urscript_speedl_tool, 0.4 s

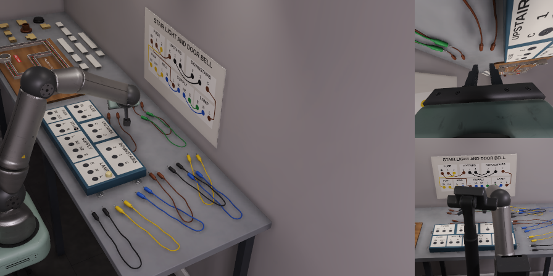R -252 1080 1646, -27 66 70, -94 -1 -35, 26. Base. Camera 1168, 5 59 80, 100 -9 0

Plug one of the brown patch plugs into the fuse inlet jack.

speedl(in_tool([0.048, 0.001, 0.043, 0.22, -0.13, 0.19]), a=5)
rq_move(195)
set_base([0.000, 0.000, 0.000])
